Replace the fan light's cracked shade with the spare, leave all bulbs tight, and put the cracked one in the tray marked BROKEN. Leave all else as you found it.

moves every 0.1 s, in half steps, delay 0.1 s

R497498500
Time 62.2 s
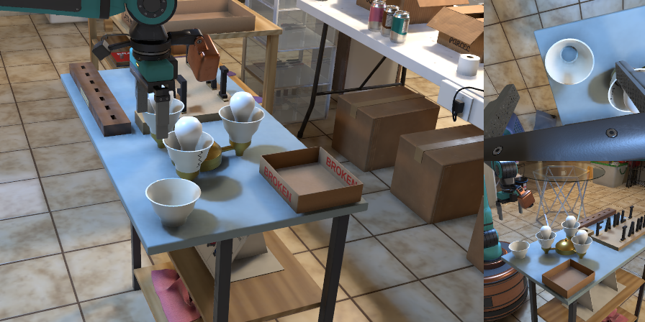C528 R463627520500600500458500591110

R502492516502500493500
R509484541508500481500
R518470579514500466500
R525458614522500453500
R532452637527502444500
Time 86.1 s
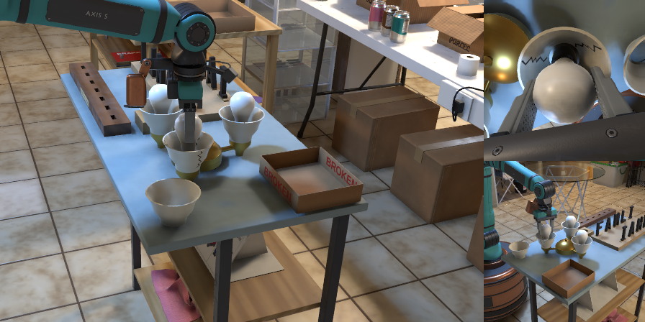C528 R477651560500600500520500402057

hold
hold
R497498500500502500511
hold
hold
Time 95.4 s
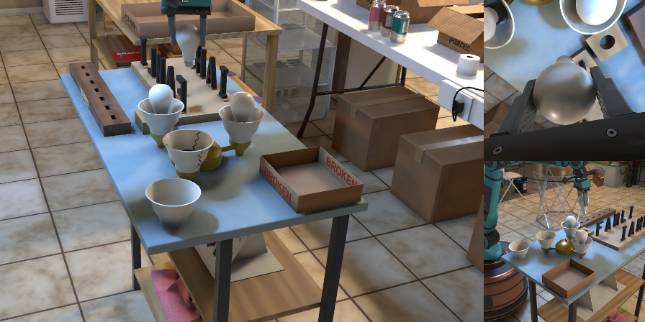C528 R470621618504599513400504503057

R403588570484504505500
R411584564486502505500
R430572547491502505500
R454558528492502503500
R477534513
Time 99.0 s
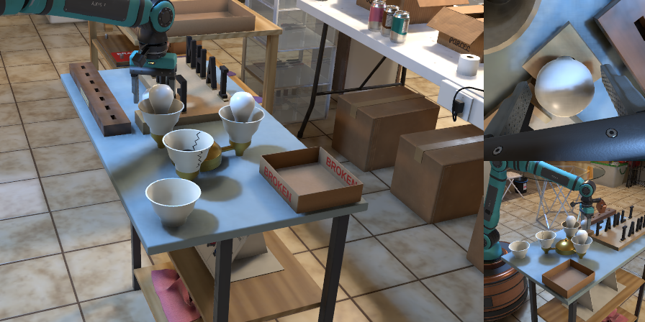C528 R450664633500600500400500506079

R503358485505506496500
R508360468508514491500
R522390430520534480500
R534432393533550467500
R544468365543564461500
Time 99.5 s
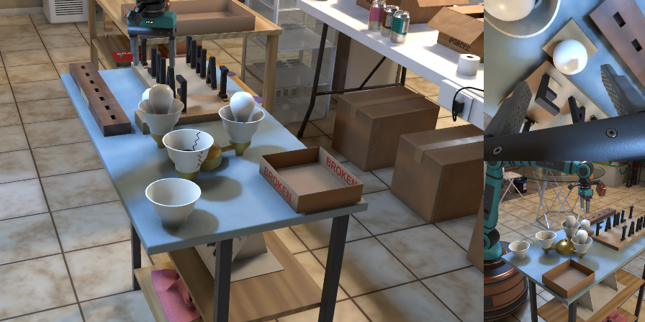C528 R451636629505600504401505514079

R544486355550568464495
R545496352554568468500
R543500350554566476500
R542500349553564484496
R541500347551562491500
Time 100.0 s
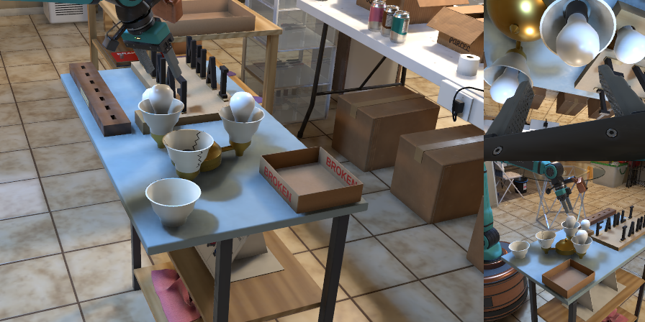C528 R461632598537588529423512563074

R540502345547560499496
R538504344545558506500
R538508347543556513496
R536518353541554514500
R529544374534546511496
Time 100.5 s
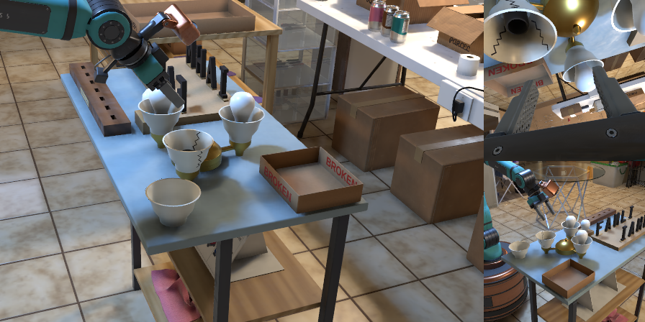C528 R470633566552576538458483589062

R523570402526536510500
R513580439515522506496
R507572469
R500546490501504502496
R498520497
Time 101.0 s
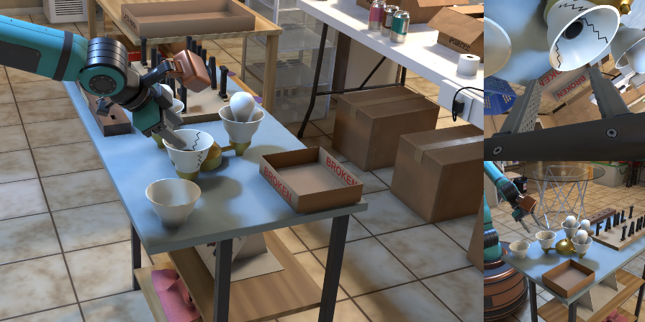C528 R475646546556573539482464592054

R499504498500502500496
R499498498
R499498498499500498496
hold
R497498500500500500496
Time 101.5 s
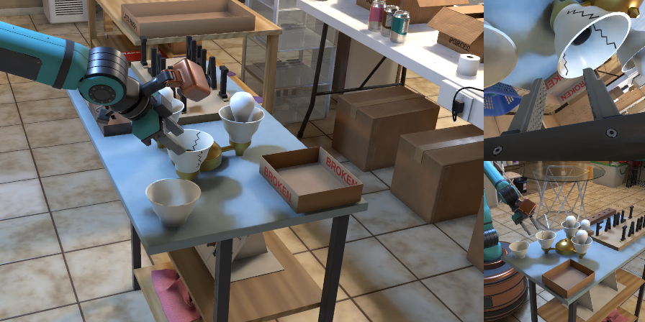C528 R475648546557573539483464592042

hold
R497498500500500500496
hold
R500500500
R505514506
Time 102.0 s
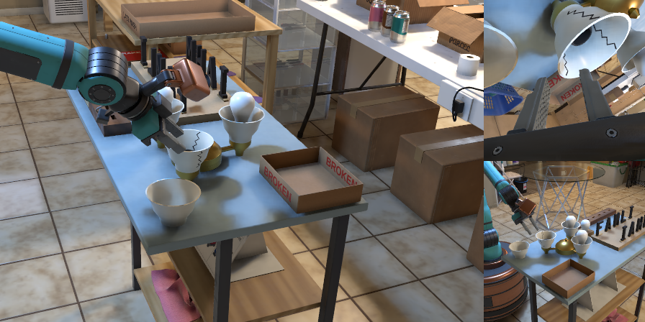C528 R475648546557573539483464592034

R513532513
R520546520
R526550520500500500497
R526544520500500500497
R523538517
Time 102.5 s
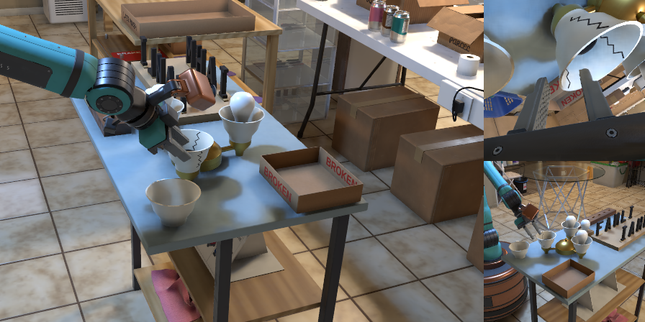C528 R478655549557573539483464592031

R517522512
hold
R501500502
R497498500502500499494
hold
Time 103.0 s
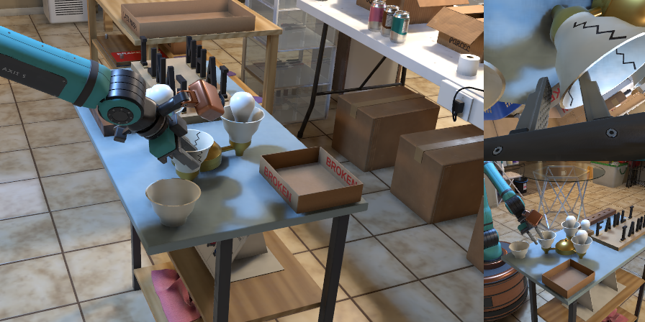C528 R482661551556573539483464592031

R499498498500500500494
hold
R497496500500500500494
hold
R497496500500500500495
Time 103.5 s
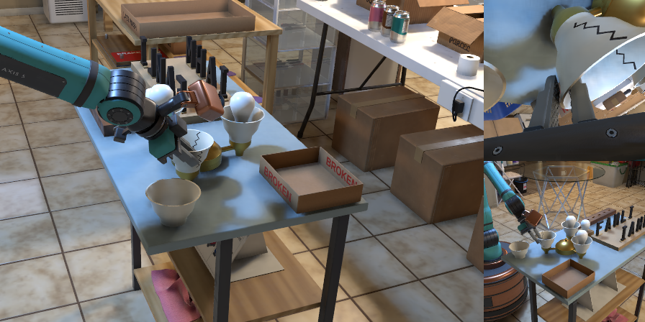C528 R482661551557573539483464592013

hold
R500498500500500500497
hold
R499496498
R497482500
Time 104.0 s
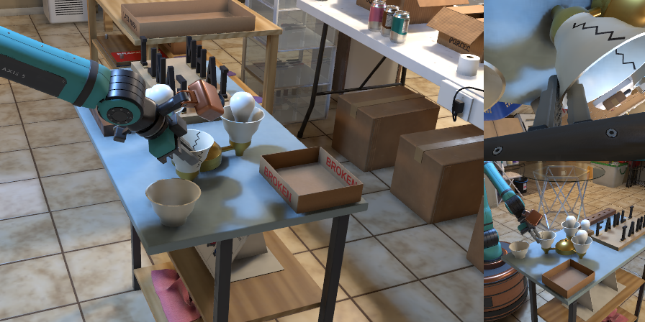C528 R481661551556573539483464592008

R497462500
R497442500
R499432498
R500434500
R500444500
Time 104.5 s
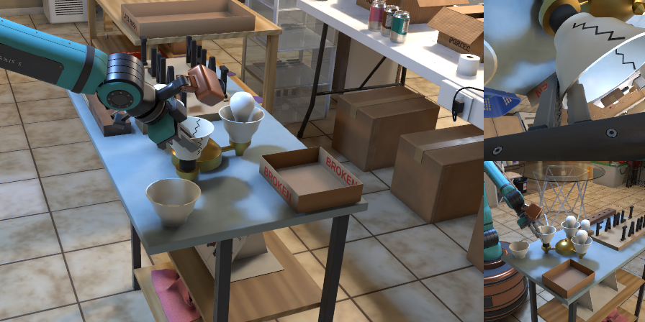C528 R481651551557573539483464592008

R498462501
R497480500
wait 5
R497498500
R496498501
hold
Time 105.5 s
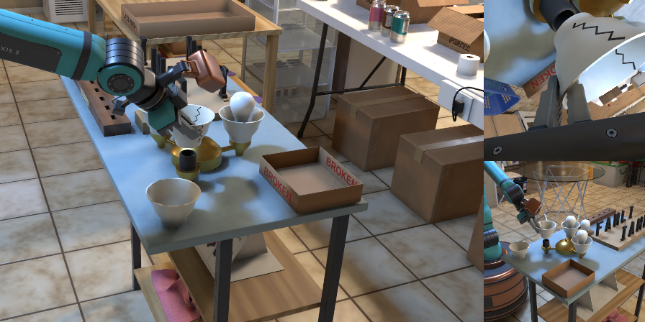C528 R481646551556573539483464592008

hold
hold
R521500501500502500500
R548502503500506500500
R585504505500510500500
R610506506500514500500
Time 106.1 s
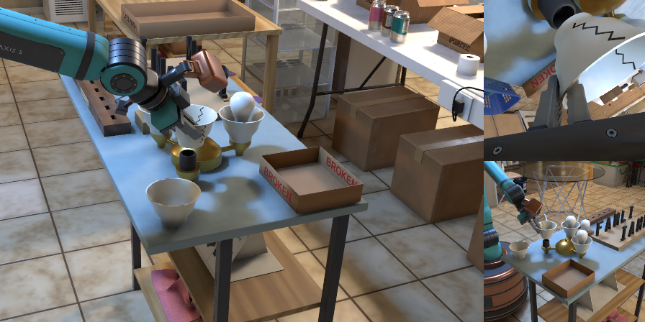C528 R484646552557573538484464592008

R629506506500516500500
R639508506500518500500
R642508507500518500500
R642506507502518499500
R640506508502518499500
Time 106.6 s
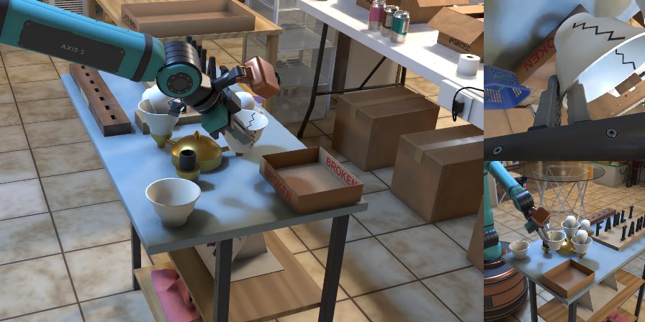C528 R512648553560574531496465593008

R639508509500518497500
R630518508500516497500
R615530507500514497500
R579538504
R544540504500506497500
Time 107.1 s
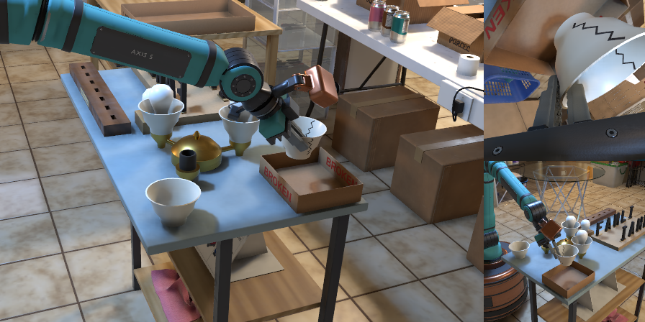C528 R542652555564573523507464593008

R514526502
hold
hold
hold
R498516501
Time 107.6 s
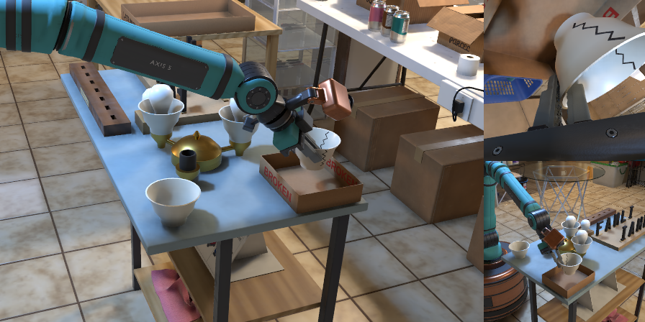C528 R548658555565573522509464593008

R498534501
R498552501
R497556500501500502500
R497548500
R497536500
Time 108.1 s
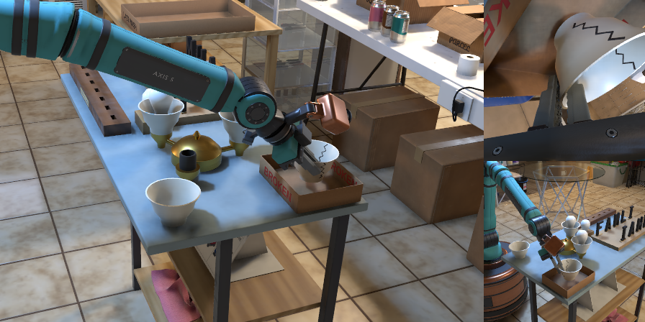C528 R548667555565573522509464593008

R497520500
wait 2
R498498501
hold
R498498501500500500524
hold
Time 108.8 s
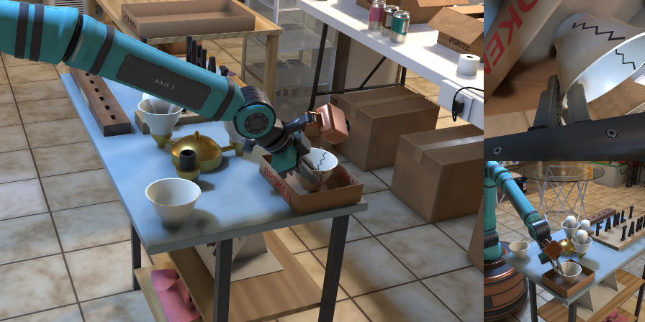C528 R547671555565573522510464593008

hold
hold
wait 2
R485478497
R469456489
R443432478
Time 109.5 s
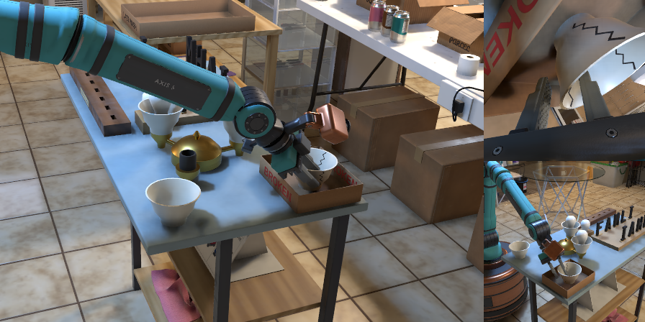C528 R547671555565573522510464593032

R421426467
R396444454498504501500
R379466442500506503500
R369486432500506503500
R367492429500506503500
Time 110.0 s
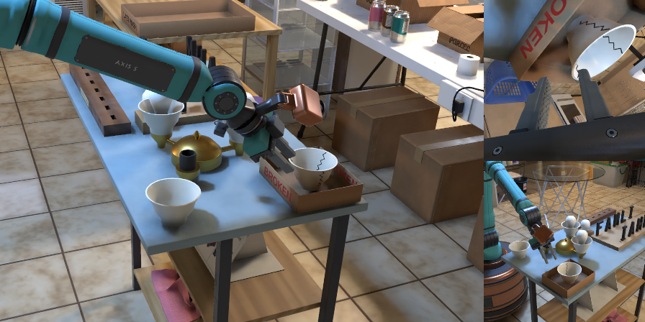C528 R530659548565573521511464593032

R367492429500506503500
R365492430500506503500
R365492430501506504500
R365494430501506504500
R366494432500508503500
